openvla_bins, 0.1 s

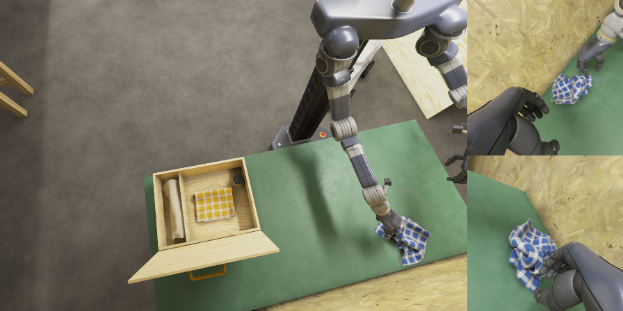R 656 288 1101, 11 45 88, 80 48 -35, 22, tips 14 28 125, 21 65 125, 4 66 125, -12 66 122, -27 68 109. L 850 61 988, 0 39 92, 10 -92 38, 46, tips 15 -16 124, 21 -77 125, 4 -77 125, -13 -78 122, -28 -80 109. Base. Camera 2060, 0 -39 -92

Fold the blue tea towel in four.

129 128 128 128 128 128 61 128 128 128 128 128 128 128 128 128 128 128 128 128 128 128 128 128 128 128 128 128 123 128 128 128 128 128 128 128 128 128 128 128 128 128 128 128 128 128 128
